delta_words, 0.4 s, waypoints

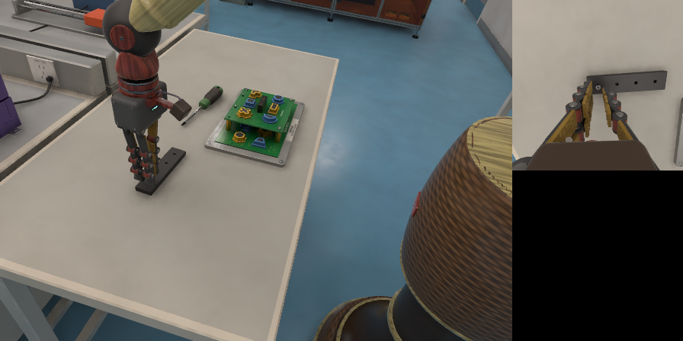R -161 480 535, 0 100 0, 36 0 93, 17. Camera 531, 7 65 76, 99 -11 0

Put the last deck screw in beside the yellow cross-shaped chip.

R down 13 away 1
